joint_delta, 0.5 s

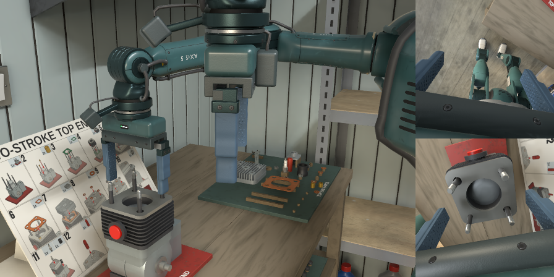R joints 94 14 -97 65 -84 86 -18, 560 -64 212, 0 0 -100, 93 -36 0, 110. L joints 137 47 -115 119 122 -85 64, 357 179 359, 0 0 -100, 0 -100 0, 110. Torso joints 487. Base. Camera 307 642 516, 16 -94 -29, -99 -17 0

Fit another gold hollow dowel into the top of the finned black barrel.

R539621511637512528580488 B500500500
